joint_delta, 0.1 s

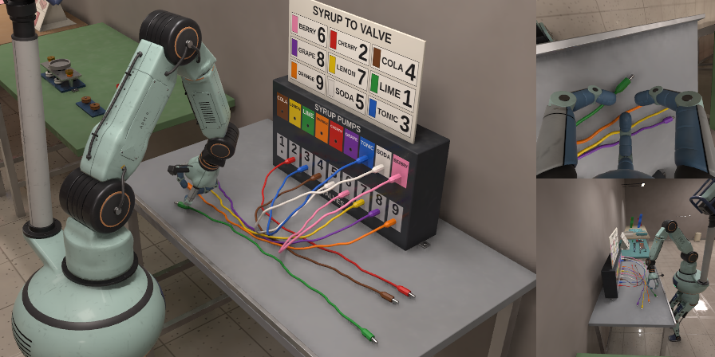R joints -13 28 127 -120 -37 93, 333 219 61, -13 52 -84, 72 63 28, 30, tips 0 -23 132, 19 11 132, -20 11 132. Torso joints 305. Base. Camera -477 -1204 1101, 52 68 -52, 79 -61 0

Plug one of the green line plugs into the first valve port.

R500506500508504491501t500500500i500500500m500500500 B500500500
